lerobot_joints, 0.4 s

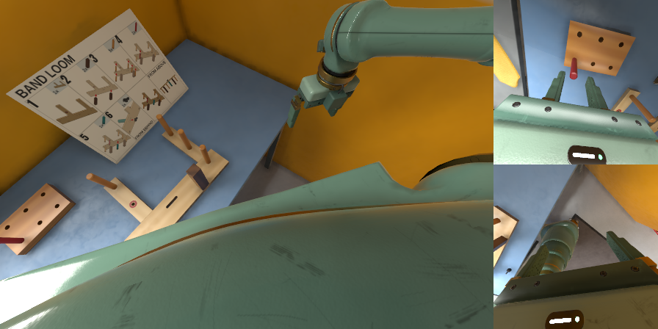R joints 82 68 -90 131 112 -102 95, 348 -257 232, -2 0 -100, 1 -100 0, 110. L joints -18 66 25 90 102 -110 65, 316 625 155, 0 0 -100, 63 -77 0, 40. Torso joints 415. Base. Camera 110 4 630, 37 -13 -92, -30 -95 2
{"right_j1.pos": 82.5, "right_j2.pos": 67.7, "right_j3.pos": -89.8, "right_j4.pos": 130.8, "right_j5.pos": 112.3, "right_j6.pos": -102.0, "right_j7.pos": 94.6, "right_grip.pos": 100, "left_j1.pos": -18.4, "left_j2.pos": 66.1, "left_j3.pos": 24.9, "left_j4.pos": 90.4, "left_j5.pos": 102.2, "left_j6.pos": -109.6, "left_j7.pos": 65.2, "left_grip.pos": 36, "t1.pos": 414.6, "forward.pos": 0.0, "left.pos": 0.0, "turn_left.pos": 0.0}

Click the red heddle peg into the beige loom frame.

{"right_j1.pos": 82.5, "right_j2.pos": 67.7, "right_j3.pos": -89.8, "right_j4.pos": 130.8, "right_j5.pos": 112.3, "right_j6.pos": -102.0, "right_j7.pos": 94.6, "right_grip.pos": 100, "left_j1.pos": -16.7, "left_j2.pos": 65.0, "left_j3.pos": 21.6, "left_j4.pos": 88.3, "left_j5.pos": 99.5, "left_j6.pos": -107.0, "left_j7.pos": 63.5, "left_grip.pos": 36, "t1.pos": 414.6, "forward.pos": 0.0, "left.pos": 0.0, "turn_left.pos": 0.0}
